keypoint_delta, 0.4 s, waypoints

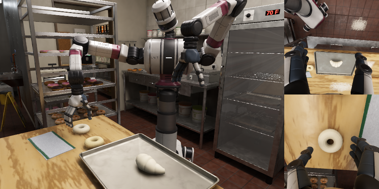R -337 381 951, 0 100 0, -68 0 -74, 103, tips 0 -61 145, 23 59 147, 0 59 147, -23 59 147. L 215 150 865, 0 100 0, 61 0 -80, 126, tips 0 76 145, 23 -74 147, 0 -74 147, -23 -74 147. Camera 1350, 0 24 97, 100 0 0

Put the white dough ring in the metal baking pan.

R500503500504500504498500497t500499500i500500500m500500500r500500500 L500500500499500499501500501
